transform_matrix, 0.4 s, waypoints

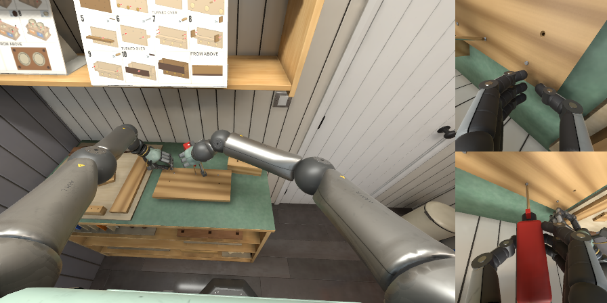R 640 193 1051, 52 40 -75, -58 81 2, 35, tips 0 -28 144, 23 25 146, 0 25 146, -23 25 146. L 674 348 927, 13 -48 -87, -22 84 -50, 12, tips 0 16 144, 23 -15 146, 0 -14 146, -23 -14 146. Base. Head 2 47. Camera 133 4 1641, 68 3 -73, 4 -100 0
right matrix: -0.620 -0.585 0.523 0.640 -0.429 0.811 0.398 0.193 -0.657 0.022 -0.754 1.051; gripper: 0.035; thumb: 0.000 -0.028 0.144; index: 0.023 0.025 0.146; middle: 0.000 0.025 0.146; ring: -0.023 0.025 0.146
left matrix: -0.967 -0.220 0.126 0.674 -0.254 0.840 -0.480 0.348 0.000 -0.496 -0.868 0.927; gripper: 0.012; thumb: 0.000 0.016 0.144; index: 0.023 -0.015 0.146; middle: 0.000 -0.014 0.146; ring: -0.023 -0.014 0.146
base: 0.000 0.000 0.000
head: 0.040 0.820

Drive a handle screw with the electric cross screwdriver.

right matrix: -0.633 -0.570 0.525 0.639 -0.424 0.822 0.381 0.192 -0.648 0.018 -0.762 1.058; gripper: 0.020; thumb: 0.000 0.013 0.124; index: 0.023 0.002 0.138; middle: 0.000 0.000 0.137; ring: -0.023 0.000 0.136
left matrix: -0.969 -0.216 0.116 0.672 -0.245 0.846 -0.474 0.349 0.004 -0.488 -0.873 0.928; gripper: 0.021; thumb: 0.000 0.025 0.147; middle: 0.000 -0.015 0.146; ring: -0.023 -0.015 0.146
head: 0.038 0.820
